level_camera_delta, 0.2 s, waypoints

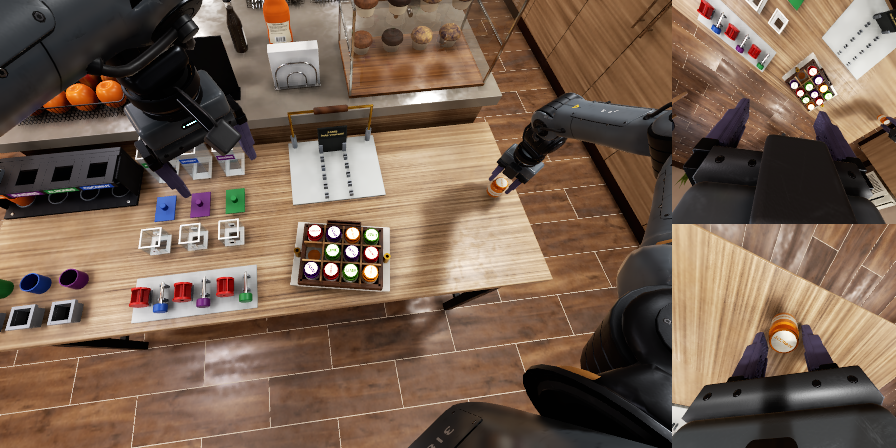R 496 789 484, 0 100 0, 66 0 -75, 49. L -170 362 248, 0 100 0, 80 0 60, 94. Base. Camera 1606, 0 91 40, 100 0 0

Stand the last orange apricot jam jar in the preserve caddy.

R500500500500500500460 L500500500 B500500500
